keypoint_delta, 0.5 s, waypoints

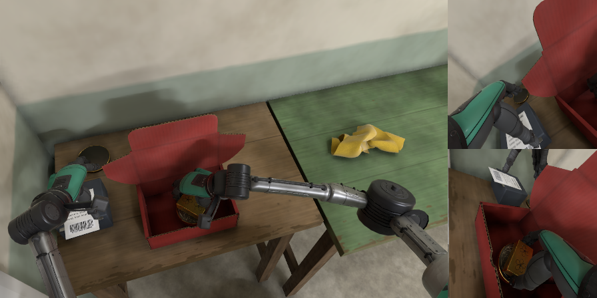R -47 805 382, -1 100 1, -86 -1 50, 70, tips 15 5 124, 23 90 125, 7 90 125, -10 43 56, -22 41 51. L -273 713 369, 13 96 23, 18 20 -96, 96, tips 15 12 123, 21 -106 124, 4 -106 125, -13 -107 122, -28 -104 102. Base. Camera 851, 3 82 57, 100 -4 0

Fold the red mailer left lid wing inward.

R500511500489499507515501493t501522499i499490500m500489499r500500500l500500500 L501501501501500500501501500 B500500500
